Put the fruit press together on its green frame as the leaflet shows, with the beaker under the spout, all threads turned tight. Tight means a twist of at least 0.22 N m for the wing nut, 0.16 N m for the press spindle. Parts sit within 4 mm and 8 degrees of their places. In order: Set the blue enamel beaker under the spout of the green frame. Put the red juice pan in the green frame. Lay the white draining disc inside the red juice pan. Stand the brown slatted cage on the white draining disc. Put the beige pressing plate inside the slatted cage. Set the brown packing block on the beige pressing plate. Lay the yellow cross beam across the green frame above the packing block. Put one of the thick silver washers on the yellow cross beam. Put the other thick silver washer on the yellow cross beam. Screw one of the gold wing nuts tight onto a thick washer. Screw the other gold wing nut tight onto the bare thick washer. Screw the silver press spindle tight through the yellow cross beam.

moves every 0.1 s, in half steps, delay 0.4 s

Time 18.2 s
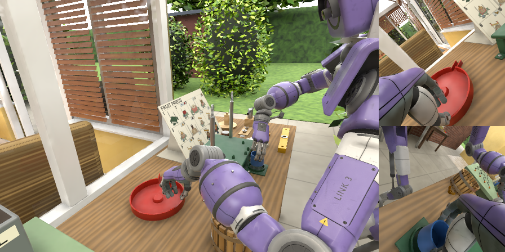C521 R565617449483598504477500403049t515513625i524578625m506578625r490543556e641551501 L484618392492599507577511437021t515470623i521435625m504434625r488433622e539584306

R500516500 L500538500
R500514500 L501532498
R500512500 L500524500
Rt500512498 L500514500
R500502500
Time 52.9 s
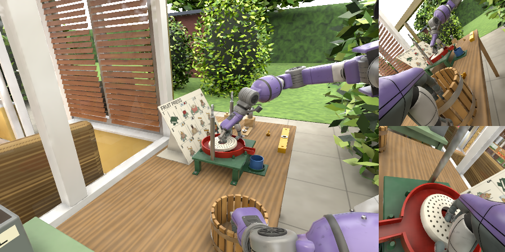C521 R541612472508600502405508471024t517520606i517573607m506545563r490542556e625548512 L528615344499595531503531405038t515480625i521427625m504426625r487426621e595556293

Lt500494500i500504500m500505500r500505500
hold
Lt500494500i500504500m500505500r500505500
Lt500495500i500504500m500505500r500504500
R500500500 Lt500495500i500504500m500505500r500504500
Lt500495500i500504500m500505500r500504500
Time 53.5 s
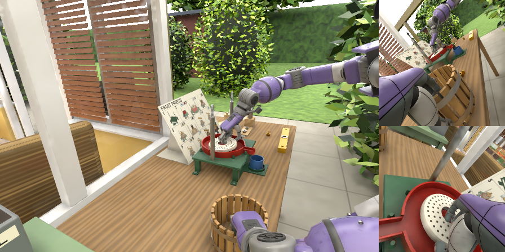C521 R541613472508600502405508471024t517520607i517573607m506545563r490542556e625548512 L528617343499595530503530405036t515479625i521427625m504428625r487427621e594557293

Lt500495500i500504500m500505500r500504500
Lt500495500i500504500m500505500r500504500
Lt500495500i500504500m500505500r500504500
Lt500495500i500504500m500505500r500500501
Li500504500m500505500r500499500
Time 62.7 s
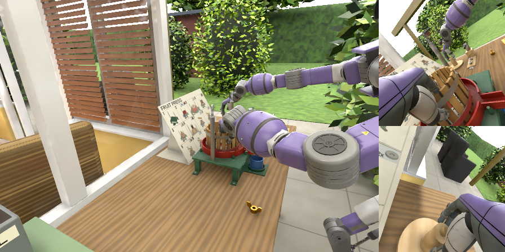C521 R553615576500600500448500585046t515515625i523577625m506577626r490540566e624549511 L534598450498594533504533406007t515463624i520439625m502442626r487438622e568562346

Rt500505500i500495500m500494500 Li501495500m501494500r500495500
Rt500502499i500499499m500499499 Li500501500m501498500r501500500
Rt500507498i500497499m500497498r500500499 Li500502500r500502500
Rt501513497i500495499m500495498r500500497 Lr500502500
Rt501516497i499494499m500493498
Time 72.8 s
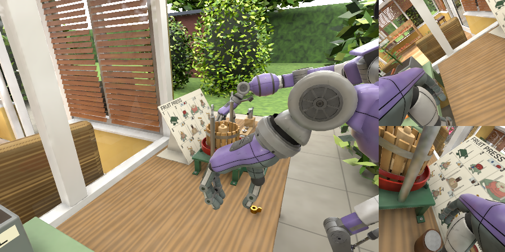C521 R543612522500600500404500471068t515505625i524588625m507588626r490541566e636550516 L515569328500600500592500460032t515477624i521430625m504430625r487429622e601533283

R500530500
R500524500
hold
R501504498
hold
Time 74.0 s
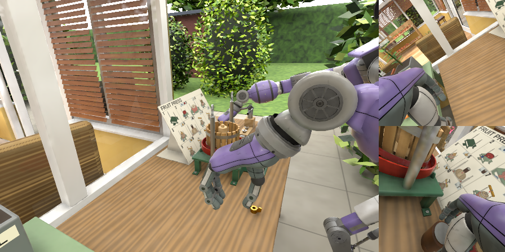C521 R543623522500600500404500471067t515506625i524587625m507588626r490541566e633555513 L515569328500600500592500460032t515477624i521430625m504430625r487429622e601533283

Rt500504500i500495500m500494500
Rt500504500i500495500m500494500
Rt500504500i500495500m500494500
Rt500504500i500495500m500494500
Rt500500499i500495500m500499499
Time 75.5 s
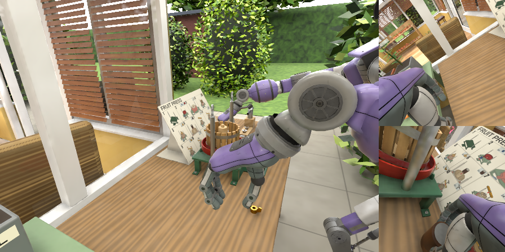C521 R543621522500600500404500471041t515516624i523572625m506573625r490541562e634554514 L515569328500600500592500460032t515477624i521430625m504430625r487429622e601533283

R473400503500534500500
R461406501498536499500
R449426494498534499500r500501499
R443444486500530500500
R453454459500530500500
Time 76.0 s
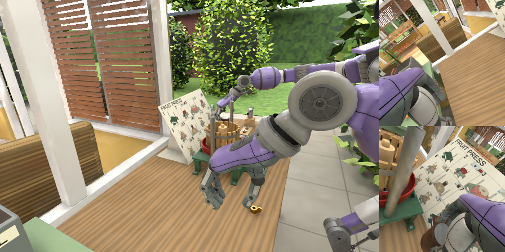C521 R540599523500600501401500488041t515516625i524572625m506573625r490541558e637545518 L515569328500600500592500460032t515477624i521430625m504430625r487429622e601533283

R465452432500534500500
R485456414502534501500e478476490
R497458403502536501500
R505462400500538500500
R508464396498538499500
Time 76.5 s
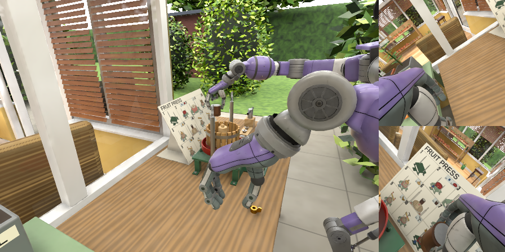C521 R527581516500600500402501519041t515516625i524572625m506573625r490543556e627538514 L515569328500600500592500460032t515477624i521430625m504430625r487429622e601533283

R510470397498536499500
R511476400500534500500e453484466
R513492407500530500500e451488461
R511510423498524499500e458500463
R507524445498514499500
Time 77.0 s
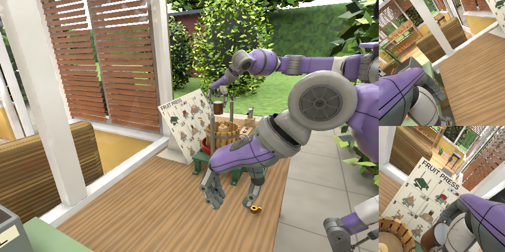C521 R528571490500600500414500551041t515516625i524572625m506573625r490543556e619533510 L515569328500600500592500460032t515477624i521430625m504430625r487429622e601533283

R504532465 L500502500
R502520484
hold
hold
hold
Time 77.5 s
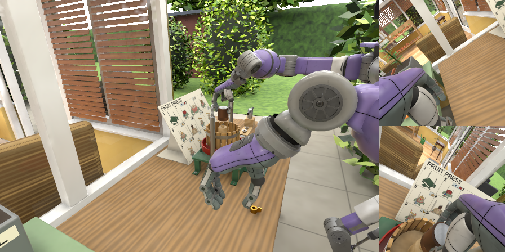C521 R530573469500600500427500568041t515516625i524572625m506573625r490543556e607533500 L515569328500600500592500460032t515477624i521430625m504430625r487429622e601533283

R497508503
R496518505499500497500
R497522503
R497518501
R500516500
R500514500
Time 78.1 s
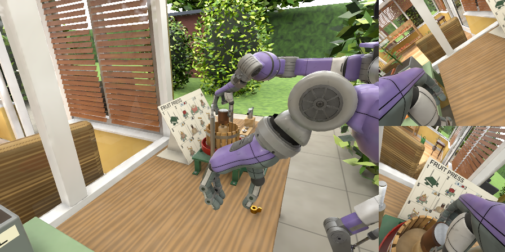C521 R530574468500600500427500568041t515516625i524572625m506573625r490543556e607534500 L515569328500600500592500460032t515477624i521430625m504430625r487429622e601533283

hold
hold
Rt501513498i499495499m500494499r500501499
hold
R500500500t501509499i499496500m500495500
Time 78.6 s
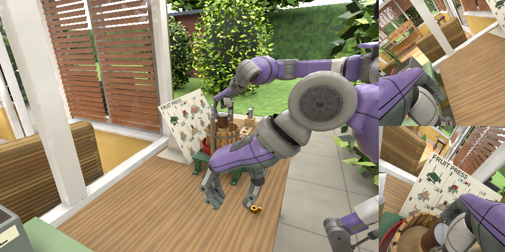C521 R530580469501600499427501568041t515516625i524572625m506572625r490543556e607536500 L515569328500600500592500460032t515477624i521430625m504430625r487429622e601533283

Rt500503500i500498500m500498500r500499501
R500498500t500499500i501500500m500500499
Rt500499500i500501500m500501499
R500494500t500498500i500502500m500502500
R500484500t500498500i500503500m500503500
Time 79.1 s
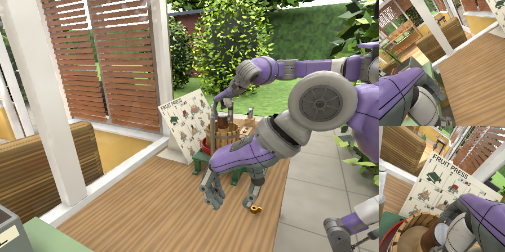C521 R530580469501600500427501568042t515516624i524572625m506573626r490543555e607536500 L515569328500600500592500460032t515477624i521430625m504430625r487429622e601533283

R500474500t500495500i500507500m500507500r500500501
R502460501t500492500i500511500m500511500r500499505
R502446501t500495500r500499505e498468499
R508428503i500506500r500499506
R517414506500498500500r500499505
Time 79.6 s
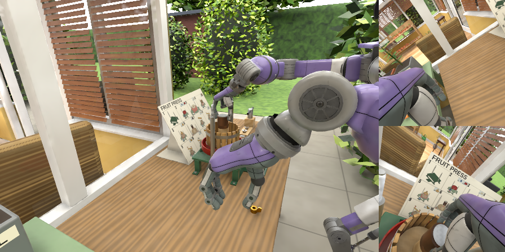C521 R530578469501600500427501568047t515513625i524574625m506575626r490542556e607536500 L515569328500600500592500460032t515477624i521430625m504430625r487429622e601533283

R536420518500496500500t500501500
R554434526500494500500
R572466535500494500500r500500501
R587494542500494500500e577500556
R592518544501494498500e588508556
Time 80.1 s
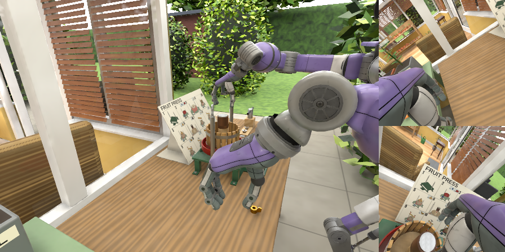C521 R532561469501600500426501568064t515507625i524586625m506586626r490541564e607528500 L515569328500600500592500460032t515477624i521430625m504430625r487429622e601533283

R590536544501494498500e593514549
R587550542501492498500
R579560542499492497500
R563574538498494499500
R548588532500494500500
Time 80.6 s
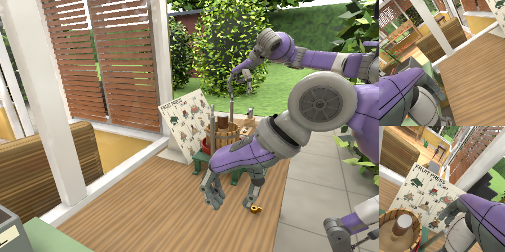C521 R552554479500600500423500563063t515507625i524586625m506586626r490540566e625526513 L515569328500600500592500460032t515477624i521430625m504430625r487429622e601533283

R527598525500492500500
R512600519500492500500
R525598524500494500500
R547588530500494500500
R567576533500494500500
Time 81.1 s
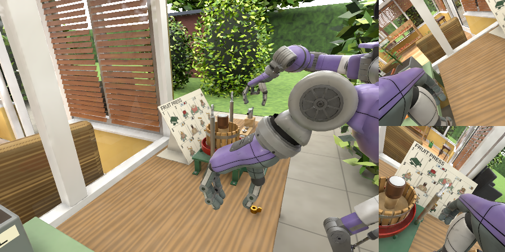C521 R571572490500600500419500558063t515507625i524586625m506586626r490540566e651532522 L515569328500600500592500460032t515477624i521430625m504430625r487429622e601533283

R579566535500494500500
R584556537500492500500
R588550539500492500500
R591546537500494500500e587468478
R591544536500494500500e580468474
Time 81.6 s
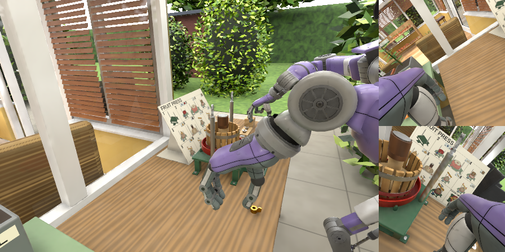C521 R581597497500600500415500553063t515507625i524586625m506586626r490540566e667535523 L515569328500600500592500460032t515477624i521430625m504430625r487429622e601533283

R587542536
R583542535500496500500
R567534527
R546522519
R524512509498500499500
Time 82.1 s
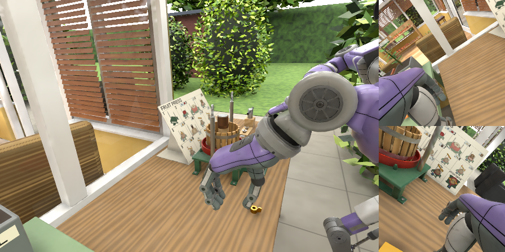C521 R605611507500600501412500547063t515507625i524586625m506586626r490540566e690527518 L515569328500600500592500460032t515477624i521430625m504430625r487429622e601533283

R508504503
hold
hold
hold
hold
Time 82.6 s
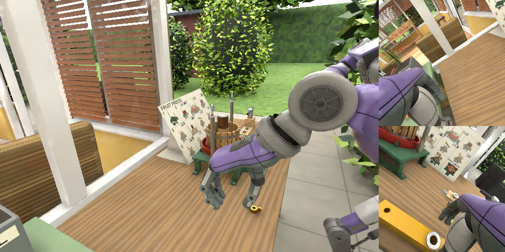C521 R621619513500600500411500545063t515507625i524586625m506586626r490540566e699522513 L515569328500600500592500460032t515477624i521430625m504430625r487429622e601533283

R497500501
hold
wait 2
R500516500t500504500i500496500m500496500
R500532500i499498500m500498500
R498538499t500501500i500499500m500498500
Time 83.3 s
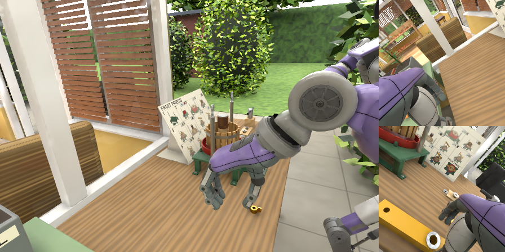C521 R621619514500600500411500545063t515507625i524586625m506586626r490540566e699522513 L515569328500600500592500460032t515477624i521430625m504430625r487429622e601533283

R500536500t500501500i500499500m500499500
R500528500t500505500i500497500m500496500r500500499
R500522500t500501500i500499500m500499500r500499500
Rt500505499i500497499m500497499r500500499
R500504500t500498500i500501500m500501500r500500501
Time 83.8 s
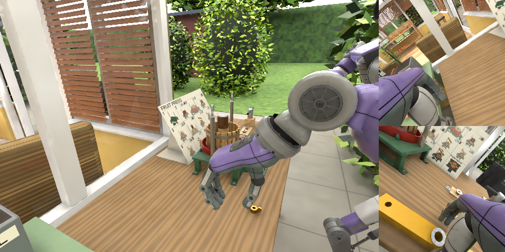C521 R621625514500600500411500545058t515510625i524584625m506584626r490540566e696525515 L515569328500600500592500460032t515477624i521430625m504430625r487429622e601533283

Ri500501500
hold
Rt500503500i500497500m500497500
Rt500505500i500495500m500495500
Ri500495500m500495500
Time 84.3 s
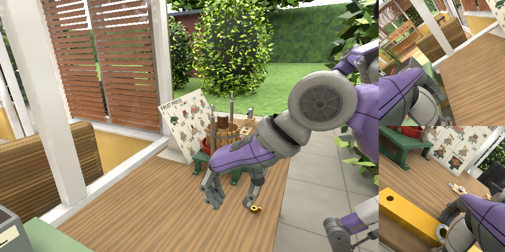C521 R621629514500600500411500545053t515513624i524582625m506581625r490540566e694528516 L515569328500600500592500460032t515477624i521430625m504430625r487429622e601533283

Rt500504500i500495500m500495500
Rt500504500i500495500m500495500
Rt500504500i500495500m500495500
Rt500504500i500495500m500494500
Rt500505500i500495500m500494500
Rt500505500i500495500m500494500
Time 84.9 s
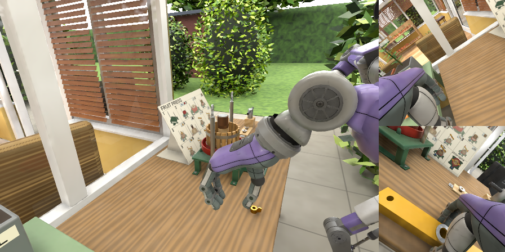C521 R621629514500600500411500545045t515516625i524577625m506576626r490540566e694528516 L515569328500600500592500460032t515477624i521430625m504430625r487429622e601533283

Rt500501500i500499500m500498500
Rt501518495i499492498m500491496r500500498
Rt503535487i498484495m499483492r500500497
R500498500t505546479i497477492m499477489r500500497
R498486499t505544479r500500497
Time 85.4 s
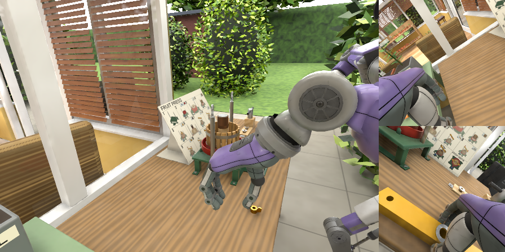C521 R620629514500600500411500545033t515521625i524570626m506569626r490540566e694528516 L515569328500600500592500460032t515477624i521430625m504430625r487429622e601533283

R494474498t505545479i497476492m499475489r500500497
R480464491r500500497
R462458482r500500497
R443446475
R430438470t506545478r500501497
R425434466
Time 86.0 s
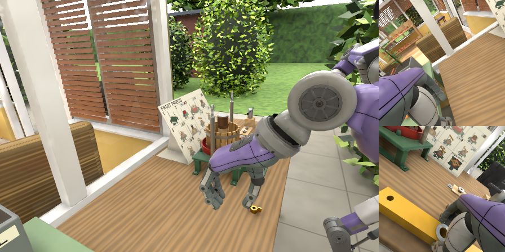C521 R620627514500600500411500545029t516525624i523569625m508569625r490540562e695527516 L515569328500600500592500460032t515477624i521430625m504430625r487429622e601533283

R422432463
R421430465502502501500t507545478m495475488r500501499
R421430465
R426426464
R430424464r500501499
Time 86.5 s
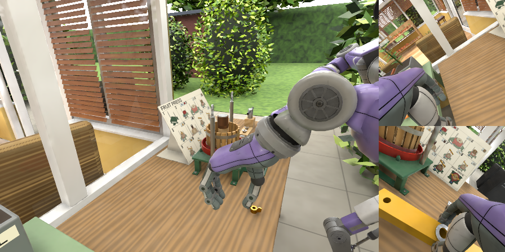C521 R605613507500600500411500545029t515524624i524568625m510569626r490541557e689527518 L515569328500600500592500460032t515477624i521430625m504430625r487429622e601533283

R437420464
R445414465e428502504
R456404463e435490502
R466400464500502500500e442482502
R462406463
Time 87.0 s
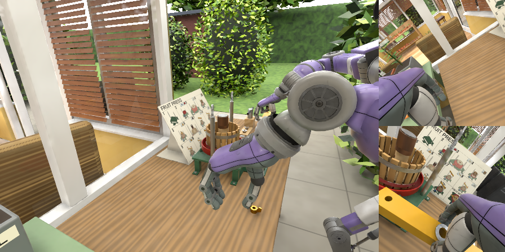C521 R584595497500600500411500546029t516524624i524568625m510568626r490542556e672533522 L515569328500600500592500460032t515477624i521430625m504430625r487429622e601533283

R450414462
R435424461
R423430461
R416442461
R414448462499500502500
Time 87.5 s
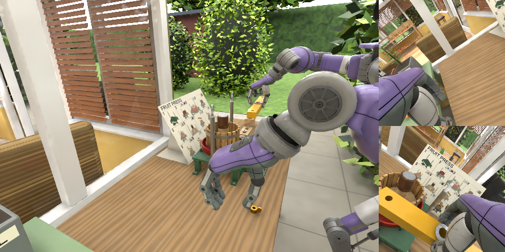C521 R572570487500600500412500547029t516524624i524568625m510568626r490543556e653531523 L515569328500600500592500460032t515477624i521430625m504430625r487429622e601534283

R411452463e415470454
R414458467
R424466470
R437480475
R453494483t506545478i497478492m495474487
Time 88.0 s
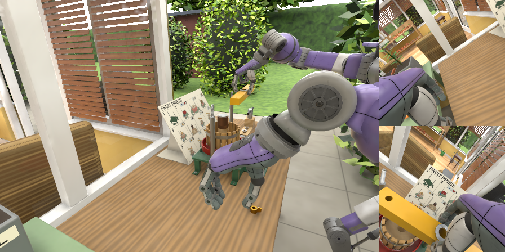C521 R551553476501600500411500547029t517524625i524568625m510568626r490543556e627526514 L515569328500600500592500460032t515477624i521430625m504430625r487429622e601534283

R470506489
R487508495
hold
hold
hold
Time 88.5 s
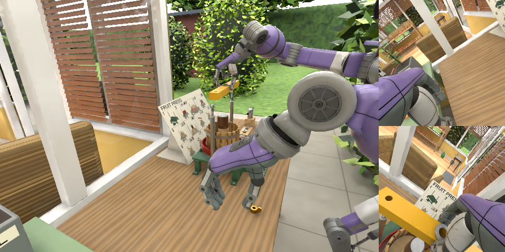C521 R532547469501600500412500547029t517524625i524568625m510568626r490543556e611521503 L515569328500600500592500460032t515477624i521430625m504430625r487429622e601533283

R500496500500502500500
hold
R502500501
R501508503501500498500
R501512503
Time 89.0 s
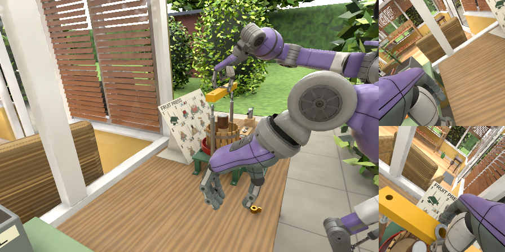C521 R530548468500600500412500547029t518524625i524568625m511568625r490543556e609522502 L515569328500600500592500460032t515477624i521430625m504430625r487429622e601533283

R502510501
R502506501
R501504498
R501508498
R501518498
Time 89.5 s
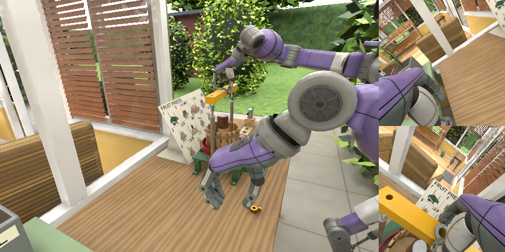C521 R530551469501600501412501547029t518524625i524568625m511568625r490543556e609523502 L515569328500600500592500460032t515477624i521430625m504430625r487429622e601533283

R502524501
R500528500e503506503
R500526500
R502524501
R502520501
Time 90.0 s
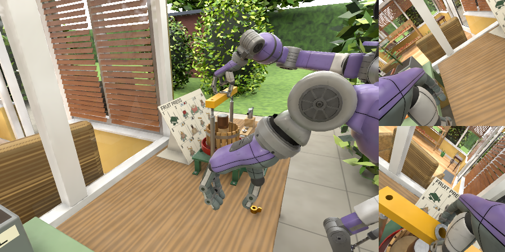C521 R530555469501600501412501547029t518524625i524568625m511568625r490543556e610525503 L515569328500600500592500460032t515477624i521430625m504430625r487429622e601533283

R500514500
R501508498
Rt506546478i498479493m494473487
hold
hold
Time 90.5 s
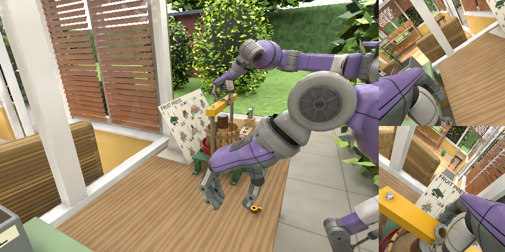C521 R531563469501600501412501547029t518524625i524568625m511568625r490543556e611528504 L515569328500600500592500460032t515477624i521430625m504430625r487429622e601533283

Ri496481493
R500500500t503536486i497485496m494478490
R500498500t501513497i499495499m497493498
Rt500499500i500501500m501500500
R500496500i500501500m502501500
R500494500t500499500i500502500m502502500
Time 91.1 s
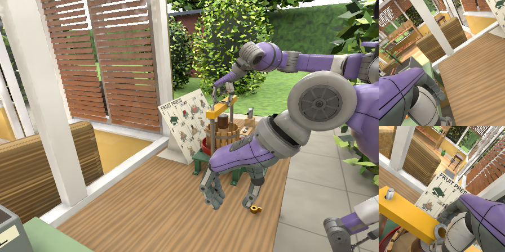C521 R531564469501600501412501547029t519524625i527568625m512568625r490543556e611529504 L515569328500600500592500460032t515477624i521430625m504430625r487429622e601533283

R501484498t500499500i500502500
R500474500t500496499i500505499m500505499r500499502
R502460501t498492499i499509500m497509499r500499505
R502448505501502498500i498508500r500497506
R508440518500506500500t497497500i498504500m496505500r500498506
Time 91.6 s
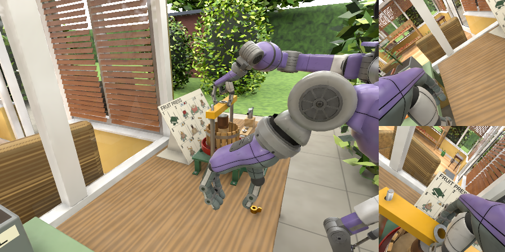C521 R530563469501600500412500547034t519520625i527570626m512570626r490543556e611528504 L515569328500600500592500460032t515477624i521430625m504430625r487429622e601533283

R517440536500510500500i498501500r500499505
R529462562500514500500m498500500e532480524
R538490582500520500500r500500502e548492537
R543514592500524500500
R544530595500528500500t500501500r500500501
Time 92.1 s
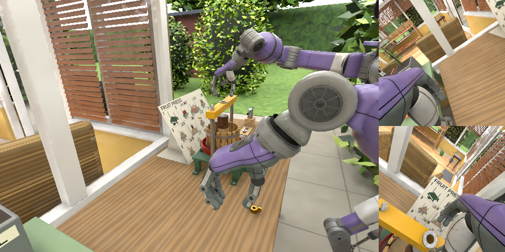C521 R531551470501600500413501549051t517513624i525579625m509579625r490540562e610523503 L515569328500600500592500460032t515477624i521430625m504430625r487429622e601533283

R543542592500530500500
R544550589500528500500
R543556575500528500500
R541564562500528500500e546520519
R536574536501526498500e533518514
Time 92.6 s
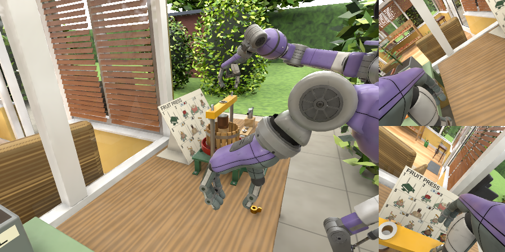C521 R541550492501600500424500565051t515514624i524579625m507580625r490540566e623523512 L515569328500600500592500460032t515477624i521430625m504430625r487429622e601533283

R532578518503524499500 Le497506501
R537580528502526501500
R541574551499528502500
R545572570498528499500
R545560576500528500500
